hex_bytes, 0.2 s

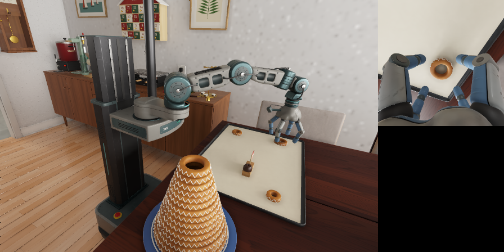R 494 430 867, 0 100 0, 74 0 67, 100, tips 0 -59 157, 59 0 158, 0 59 158, -59 0 158. Base. Camera 478, 2 41 91, 100 -4 0

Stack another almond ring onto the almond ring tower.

8088198488008008005FD800800800800800800800800800800800800800800800
